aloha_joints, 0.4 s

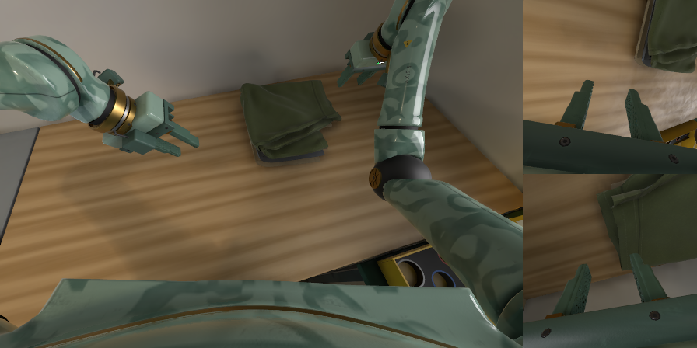R joints 60 1 1 83 133 140 -64, 659 -233 923, 38 11 -92, -22 97 2, 48. L joints 129 62 -123 136 103 -55 98, 416 167 940, 22 -42 -88, 15 -88 46, 40. Torso joints 253. Base. Camera 168 1 1269, 49 1 -87, 2 -100 0
[2.253, 1.088, -2.149, 2.377, 1.794, -0.960, 1.715, 0.37, 1.043, 0.019, 0.022, 1.450, 2.327, 2.436, -1.123, 0.44, 0.253, 0.000, 0.000, 0.000]

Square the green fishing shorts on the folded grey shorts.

[2.253, 1.088, -2.149, 2.376, 1.795, -0.959, 1.714, 0.37, 1.079, -0.123, 0.110, 1.284, 2.368, 2.148, -1.012, 0.35, 0.253, 0.000, 0.000, 0.000]
